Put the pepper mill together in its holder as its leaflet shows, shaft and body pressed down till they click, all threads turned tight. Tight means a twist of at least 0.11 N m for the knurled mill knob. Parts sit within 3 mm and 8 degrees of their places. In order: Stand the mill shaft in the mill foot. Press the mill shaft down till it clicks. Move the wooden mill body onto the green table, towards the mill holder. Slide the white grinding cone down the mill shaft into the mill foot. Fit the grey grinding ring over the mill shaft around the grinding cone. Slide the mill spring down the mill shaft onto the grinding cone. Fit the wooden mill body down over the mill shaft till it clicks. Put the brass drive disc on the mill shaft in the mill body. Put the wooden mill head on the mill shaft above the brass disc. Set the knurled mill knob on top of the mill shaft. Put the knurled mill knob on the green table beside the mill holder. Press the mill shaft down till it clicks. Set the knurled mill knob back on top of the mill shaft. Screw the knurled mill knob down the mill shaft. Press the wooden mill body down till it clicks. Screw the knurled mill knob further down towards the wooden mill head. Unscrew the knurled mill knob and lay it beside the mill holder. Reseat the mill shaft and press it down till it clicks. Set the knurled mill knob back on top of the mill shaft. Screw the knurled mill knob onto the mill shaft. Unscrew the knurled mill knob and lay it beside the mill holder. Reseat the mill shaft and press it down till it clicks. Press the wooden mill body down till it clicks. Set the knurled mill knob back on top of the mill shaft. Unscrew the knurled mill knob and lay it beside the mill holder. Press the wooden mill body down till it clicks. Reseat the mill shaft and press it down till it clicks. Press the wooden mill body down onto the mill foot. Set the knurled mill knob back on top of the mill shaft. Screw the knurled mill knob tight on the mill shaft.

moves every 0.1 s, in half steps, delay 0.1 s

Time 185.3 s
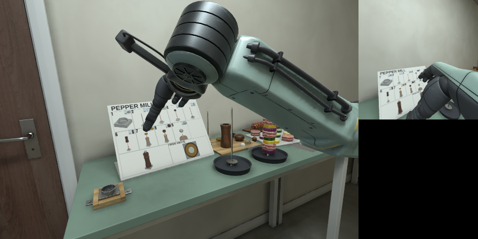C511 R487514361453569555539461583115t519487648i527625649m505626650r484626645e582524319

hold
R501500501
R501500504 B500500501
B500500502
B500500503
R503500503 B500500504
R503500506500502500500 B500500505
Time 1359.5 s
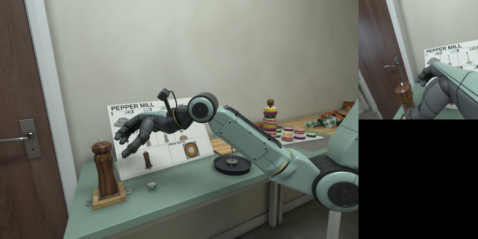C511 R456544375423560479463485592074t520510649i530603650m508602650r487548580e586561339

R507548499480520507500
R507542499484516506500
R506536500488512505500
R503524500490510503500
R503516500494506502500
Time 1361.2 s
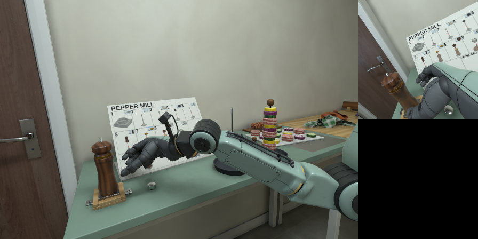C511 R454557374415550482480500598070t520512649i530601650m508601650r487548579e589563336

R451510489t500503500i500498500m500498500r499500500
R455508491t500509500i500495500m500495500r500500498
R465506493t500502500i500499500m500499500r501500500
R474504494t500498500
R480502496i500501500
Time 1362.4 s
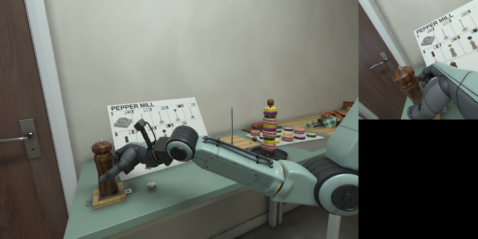C511 R442560372415550483480500598064t520514649i530597650m508598650r487548579e580559337

Ri500495500m500495500
Rt500504500i500495500m500495500
Ri500495500m500495500
Rt500504500i500495500m500495500
Rt500504500i500495500m500495500
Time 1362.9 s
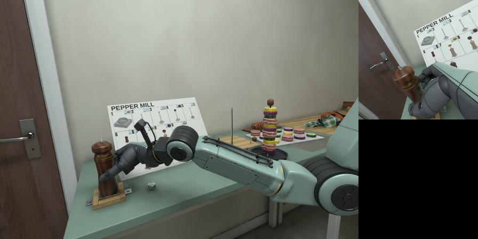C511 R442560372415550483480500598050t520521649i530590650m508591650r487548579e580559337

Rt500504500i500495500m500495500
Rt500504500i501500500m500501500
Rt500501500i500499500m500499500
Rt500503499m500498499r500500498
Ri500497499r500500497
Rt500504499m500497499r500500496
hold
Rr499501497
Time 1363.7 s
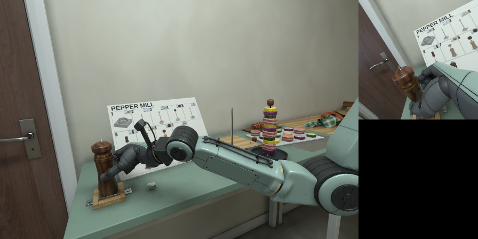C511 R442560372415550483480500598043t520525648i531586649m508587650r487549575e580559337

hold
Rt500506500i499497500m500497500
Rt501514498i499493499m500493498
Rt502523495i499488498m500489497r500501498
Rt502525493i499487497m500487496r500501497
R500498500t502526493i499487497r500501497
R500496500t502525494i498487497r500501497
R500494500m499487496r500501497
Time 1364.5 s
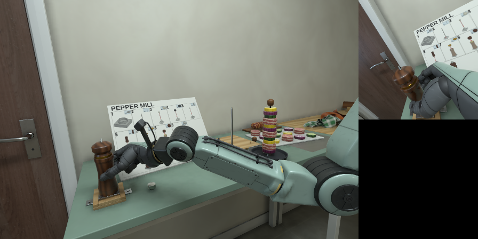C511 R442560372415550483480500598040t519526648i531585650m509586650r486551570e580559337

R500492500t503525494
R500492500
hold
R500494500
hold
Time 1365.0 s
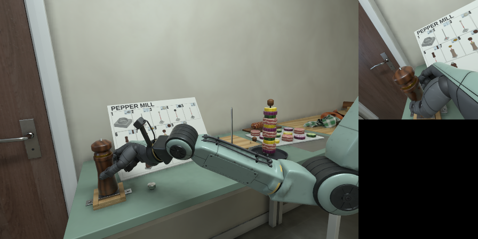C511 R442558372415550483480500598040t519526648i530585650m508585650r486552568e579559337

hold
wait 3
R502496499t504533490i499483496m499484495
R502494499t504535489i499482495m499483494
R500494500
hold
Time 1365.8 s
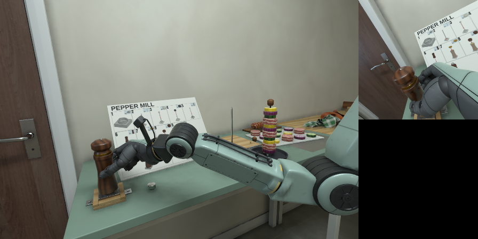C511 R442557372415550483480500598039t519526648i531584650m508585649r486552568e579559337

R501500502
R503504500
R502506499
R500506500
R500504500
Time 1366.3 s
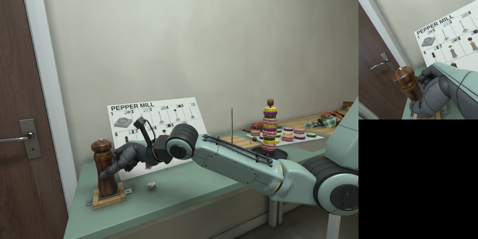C511 R442559372415550482480500598039t519526648i531584650m508585649r486552568e580559337

R500504500
R502504499
hold
hold
R500502500
hold
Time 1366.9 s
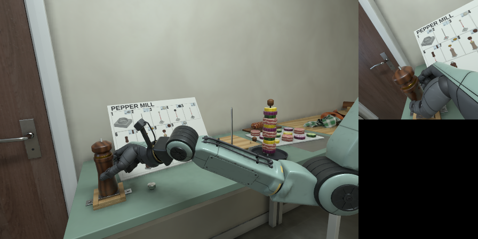C511 R442559372415550483480500598039t520527648i531584650m508585649r486552568e580559337

hold
R500508500
R500512500
R500516500
R500522500
R500528500
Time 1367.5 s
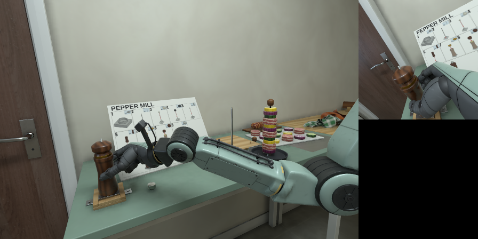C511 R442560372414549483480499598039t521527648i531585650m508585649r486552568e580559337

R499532498499502496500
R499536498
R499538498
hold
hold
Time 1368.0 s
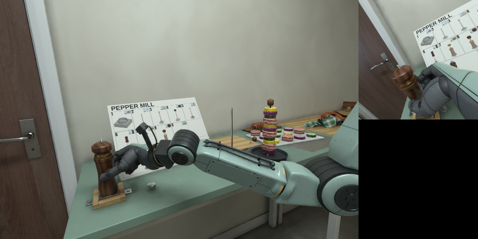C511 R442561372414548483480498598039t524527648i532585650m509586649r486552568e581559337

hold
R499526498
R499516498
R497506500
R499498498
R499490498
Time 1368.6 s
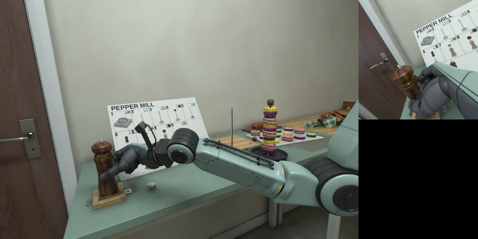C511 R442560372415550483480499598039t522527648i531585650m508586649r486552568e580559337

R499486498
R500486500
hold
hold
Rt505534489i498482496m500482494
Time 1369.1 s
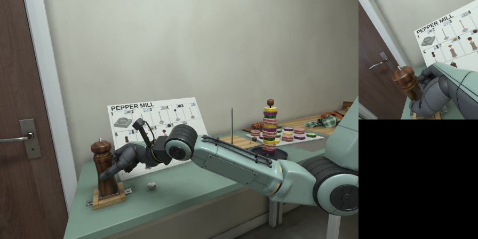C511 R442559372415551483480500598039t520527648i531585650m508586650r486552568e579559337

hold
hold
hold
R503498500
R502502499
R502506499
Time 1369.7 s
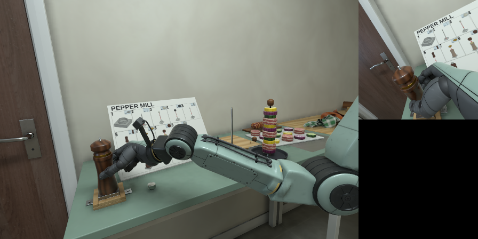C511 R442559372415550483480500598039t521527648i530585650m508586650r486552568e579559337

R503504500
R503502500t505535489i498482495
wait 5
R500502500t506535489
hold
hold
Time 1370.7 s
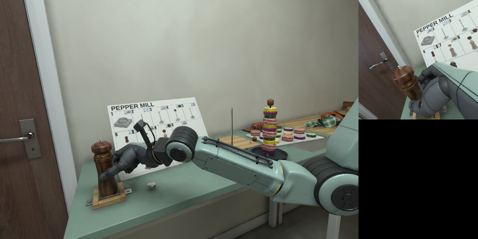C511 R442560372415550483480500598039t522527648i531585650m509586650r486552568e580559337

R499502498t502518496i499491498m499491497
Rt499500500i499500500m500499500
Rt500499500i500501500m500501500
hold
Rt500500499i500501500m500501500
Rt500499500
Rt500495500i500504500m500504500r500500501
Rt499491500i500508499m500508499r500498505
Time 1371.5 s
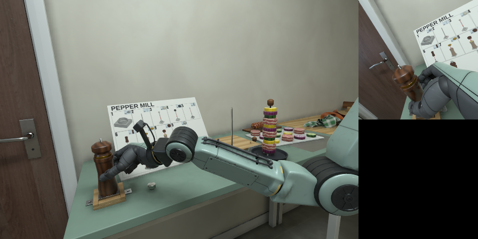C511 R442560372415550483480500598046t521523648i530588650m509589650r486552568e580559337

Rt499490500i500511499m499511499r500499506
Rt498490500i500511500m499511500r500499506
Rt499492500i500508500m500508500r500499506
Rm500503500r501499505
Rm500501500r500499504
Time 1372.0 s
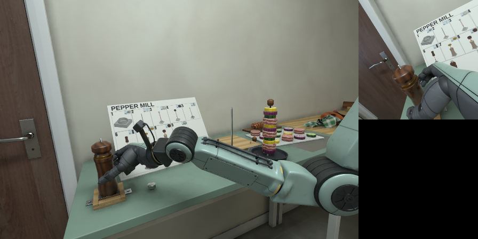C511 R442560372415550483480500598073t520511648i531602650m508603650r486549577e580559337

Rr500499502
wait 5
R501498502
hold
hold
hold
R515494503
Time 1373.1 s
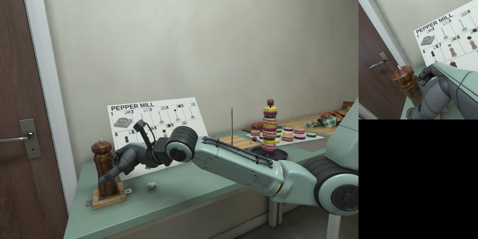C511 R442560372415550483480500598075t520509648i531603650m508603650r486548579e580559337

R534488505
R545484509
R547482509
R543482508
R538486507
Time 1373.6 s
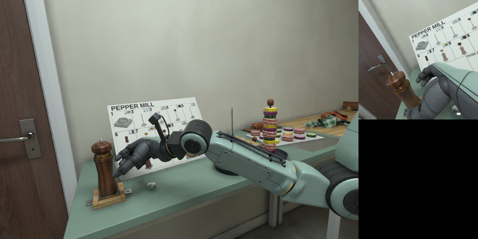C511 R452556374415550483481500598075t520509648i530603650m508603650r486548579e586562336

R528490505
R517492504
R510498502
hold
R500500500
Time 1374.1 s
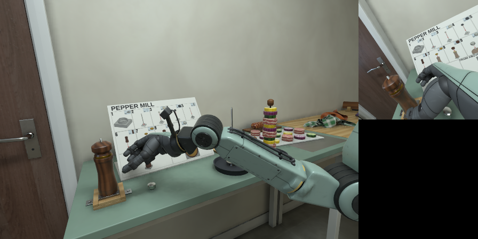C511 R458554375415550483480500598075t520509648i530603650m508603650r486548579e591563336

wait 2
R501498502503494497500t500503500i500497500m500498500
R504496505508488494500t500507500i500494500m500495500
R507496508512482490500t500510500i500491500m500492500
R508496506515478487500t500511500i500489500m500490500
R509494508517476486500t500511500i500489500m500489500
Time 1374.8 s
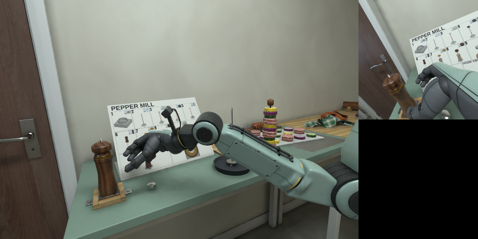C511 R459554376419555479472496596064t520515648i530597650m508599650r486548579e591563338

R509496508518474484500t500501500i500499500m500499500
R508498509518474484500t500512499i500495500m500494499r500500498
R507498508518474484500t500499500i500499500m500498500r500500501
R508502506518472484500t500502500i500496500m500496500r500500501
R509502508518472484500t500503500i500498500m500498500r500500501
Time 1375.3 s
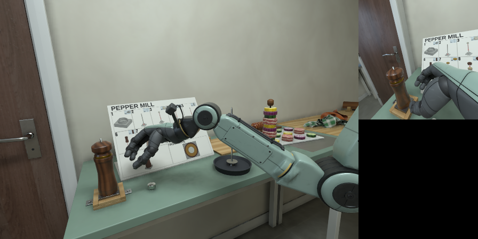C511 R462554377435570472448486584041t520528648i530587650m508588649r486548579e588561342

R508504506518474484500t501517497i499493499m500493498r500501497
R508506506518474484500t500501500i500500501m500499500r501500500
R508506506518474484500t500504500i500497500m500497500r500500499
R508508506518474484500t499491502i501503501m500502502r500500502
R508510506518474484500m500501501
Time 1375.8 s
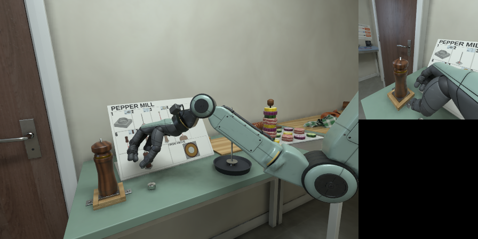C511 R465556379456585472424481563032t520532648i530583650m508584649r487548579e582558348

R508512506518474484500r500500501
R507512505518474484500i500501500
R507514505518474484500
R507516505518474484500
R508518503518474484500
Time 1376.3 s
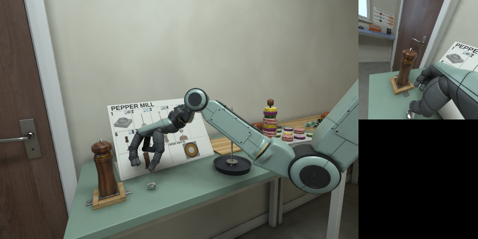C511 R468560381475595480409484538039t519527649i531586650m508585650r487548580e577555352

R508520503518474484500
R508520503518474484500
R508520503517476486500
R505520503515478487500
R504516502512482490500
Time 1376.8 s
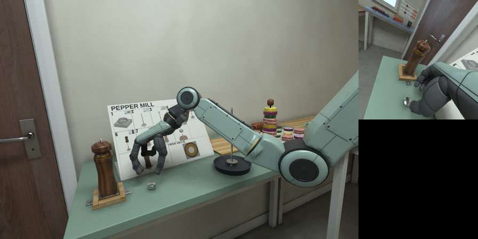C511 R471566383492599491401493515040t519527649i531586650m508585650r487548580e573553353

R506514500509486489500
R504510502508490493500
R501506502505492496500
hold
R501500502
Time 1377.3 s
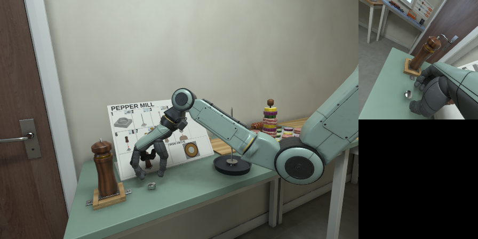C511 R472569383500600500400500501040t519527649i531586650m508585650r487548580e571551354

hold
hold
hold
R500508487
R500518479
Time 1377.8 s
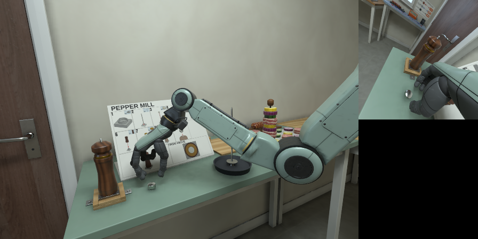C511 R472570383500600500400500501040t519527649i531586650m508585650r487548580e571552353

R500526482
R501528489
R500524494
R500518500
R500510500
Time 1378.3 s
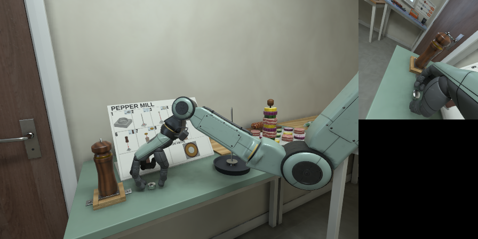C511 R472576380500600500400500501040t519527649i531586650m508585650r487548580e574553351

hold
hold
hold
Rt500504500i500496500m500496500
Rt500506500i500494500m500495500
Ri500494500m500495500
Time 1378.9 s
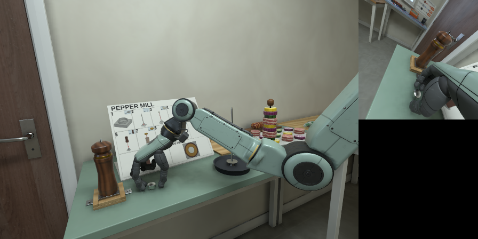C511 R472577380500600500400500501033t519530649i531582650m508582650r487548580e574554351

Rt500505500i500494500m500495500
Rt500505500i500494500m500495500
Ri500494500m500495500
Rt500504500i500494500m500494500
Rt500505500i500496500m500494500
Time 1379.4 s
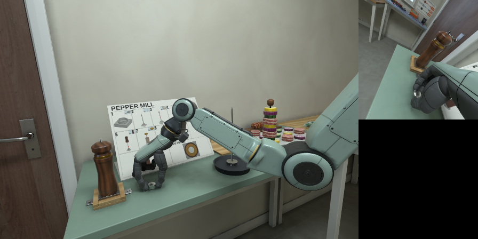C511 R472577380500600500400500501019t519536649i531574651m508575650r487548580e574554351

Rt500500499i500499500m500494500
Rt500504499i499496499m500499499
Rt501509497i499494498m500497498r500500498
Rt501514497i499493498m500496498r500500496
R500490500m500496498
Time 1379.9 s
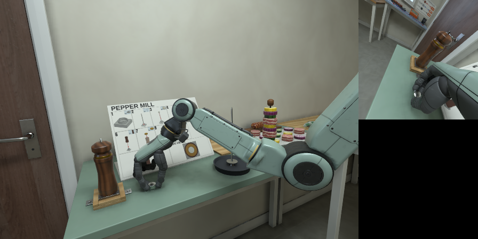C511 R472577380500600500400500501017t519536649i531572650m508572650r487548579e574554351

R500474500m500495498r500500496
R497458503500498500500i499493498r500500497
R491446505500494500500r500500497
R482436510500488500500t502512497r500501497
R473424515502480499500t502513496m499494497r500501497
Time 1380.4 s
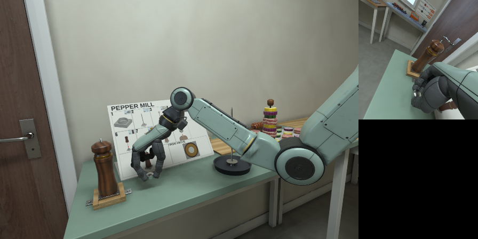C511 R471567380500600500400500497016t519537649i532572650m508573650r487549573e571551353

R466414519500476500500r500501497
R463408521500474500500i498492497r500501497
R461406523500472500500r500501497
R461406523500472500500
R460408518498470501500r500501499
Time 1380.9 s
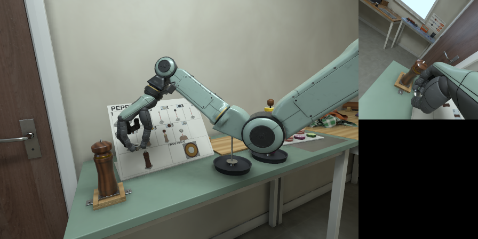C511 R461542386500600501404500473016t519537648i531572650m508572649r486550568e554534364

R459410511498468501500
R457416502500468500500
R457428492500466500500
R461450478500464500500
R463474463498466501500
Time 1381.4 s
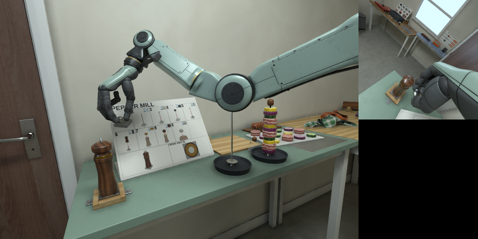C511 R449519386501600500419501441016t519537648i531572650m507572649r486551568e537503373

R466494451498468501500
R470506447501470502500
R475516453501474502500
R482528463498480501500
R489532478498488501500
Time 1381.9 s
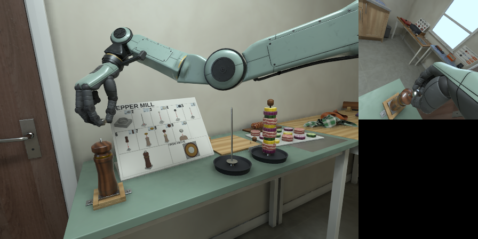C511 R441522373501600500438501421016t519537648i531572650m507572649r486551568e530491368

R495528491
R499518498
hold
hold
hold
hold
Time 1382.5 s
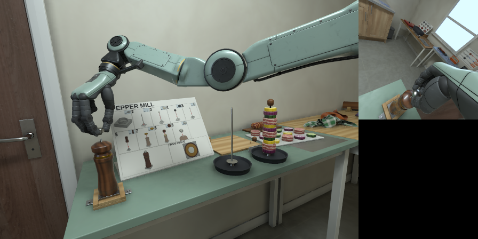C511 R440526372500600500440500420016t519537648i531572650m507572649r486551568e530493367

hold
R502504499
R500508497
R500510497
R499512498
R500510500
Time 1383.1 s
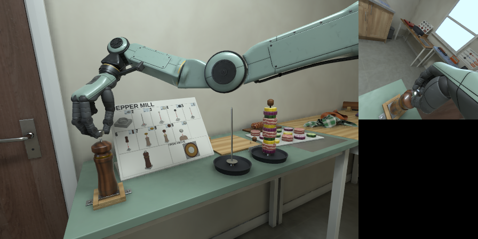C511 R440529371500600500440500420016t519537648i531572650m507572649r486551568e531494367

R500506500
hold
hold
R500500500
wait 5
R502500499
hold
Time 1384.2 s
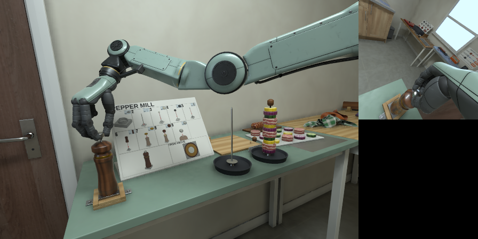C511 R440530371500600500440500420016t519537648i531572650m507572649r486551568e531495367

R500502500
R500502500
R500504500
hold
R500502500m500495499
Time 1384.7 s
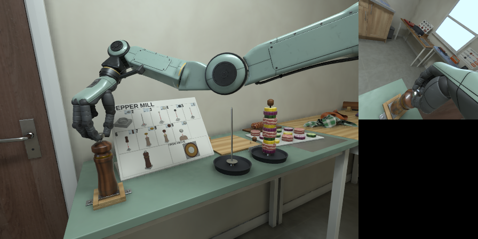C511 R440531371500600500440500420016t519537649i531572650m507572649r486551568e531495367

hold
hold
hold
hold
hold
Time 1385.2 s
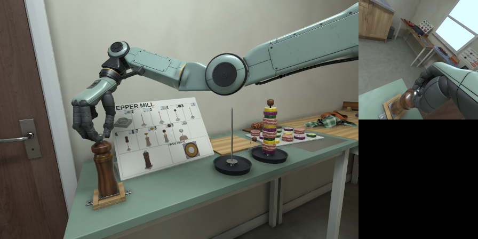C511 R440531371500600500440500420016t519537649i531572650m508572650r486551568e531495367

Rt502512497i499493498m500496498
Rt501505499i499497499m500498499
Rt500499500i500501500m500501500
hold
Ri500501500m500501500
Rt500499500m500501500
Rt500498500i500502500m500502500
Rt500494500i500507500m500507500r500499502
Rt500493500i500509500m500508500r500498506
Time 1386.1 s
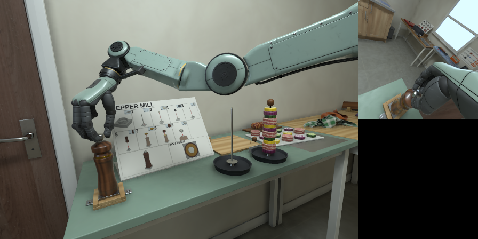C511 R440531371500600500440500420021t519535649i531574650m508574650r486551568e531495367

Rt500496500i500507500r500499506
Rt501499500i500503500r500499507
Rt501501500r500499506
Rr500499505
hold
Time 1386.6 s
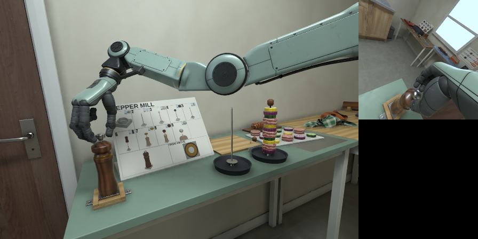C511 R440531371500600500440500420034t520530649i531583650m508582650r487549578e531495367

hold
R501502502r500500501
hold
R501502502
R501502502
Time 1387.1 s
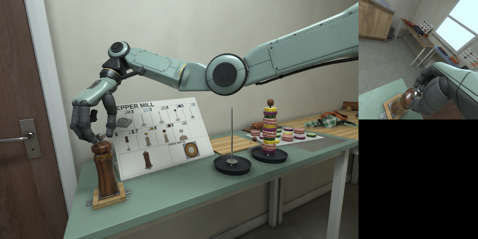C511 R441531372500600500440500420034t520530649i531583650m508582650r487549580e531496367

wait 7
Rt500503500i499496500m500497500
Ri499497499m500498499r500500499
Rt500501500i500498500r500499500
Rt500501500i500499500m500499500r500499500
Rt500502500i500498500m500498500r500500499
Rt500501500i500499500m501500500r500501500
Rm501500500
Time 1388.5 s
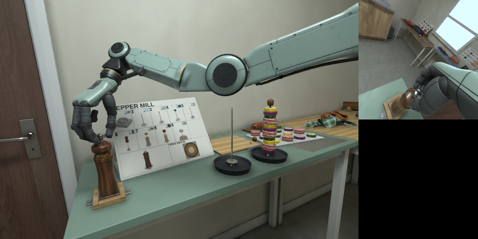C511 R441531372500600500440500420027t520533649i531578650m508579650r487548579e531496367

Rr500500501
hold
hold
Rt500501500i500499500m500499500
Rr500500499
Rm500499500r500500499
Rt500501500i500499500
Rr500500499
Rm500499500r500500501
Rr500500501
hold
hold
Rt499501500i500499500
Rm500499500r500500499
Ri500499500r501500500
Rt500501500r500500499
Rt500501500i500499500
Rm500499500r499500500
Rr500500501
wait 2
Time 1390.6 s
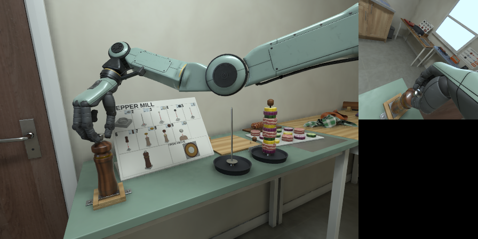C511 R441531372500600500440500420021t519536649i531575650m509576650r487548580e531496367

Rt500501500i500499500
Rr500500499
Rt500502500r500500498
Rm500499500
hold
Ri500499500m500498500
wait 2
Rt500504499i500498499m500498499r500500499
Rt500505499r500501497
Rt500506498i500497499m499497499r500500497
Rr500500497
